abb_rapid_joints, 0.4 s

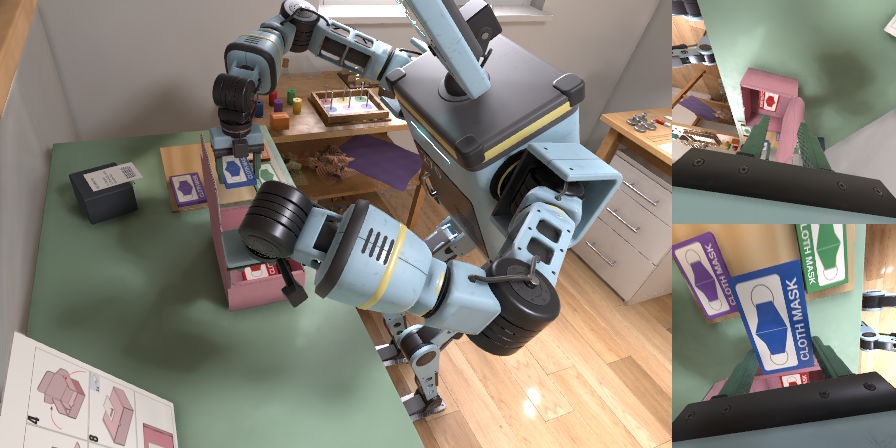R joints 142 33 -113 93 -73 78 -37, 552 -181 119, -1 0 -100, -100 -3 1, 72. L joints 128 43 -81 77 -63 86 -53, 598 208 228, 0 -52 -85, 100 1 0, 40. Torso joints 340. Base. Camera 709 716 760, -33 -69 -65, -93 35 10
T_ROB_R: MoveAbsJ [141.8,32.9,-113.0,92.7,-73.1,78.5,-37.0], vmax, fine, tool0;
T_ROB_R: g_MoveTo 72.3;
T_ROB_L: MoveAbsJ [128.3,43.5,-80.6,77.1,-62.7,85.9,-52.9], vmax, fine, tool0;
T_ROB_L: g_MoveTo 39.8;
Set_torso [340.1];
Set_base [0.0,0.0,0.0];

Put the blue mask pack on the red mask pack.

T_ROB_R: MoveAbsJ [139.8,13.1,-110.3,81.6,-69.2,77.6,-26.2], vmax, fine, tool0;
T_ROB_R: g_MoveTo 62.9;
T_ROB_L: MoveAbsJ [128.3,43.5,-80.6,77.1,-62.7,86.0,-52.9], vmax, fine, tool0;
Set_base [0.0,-0.1,0.0];
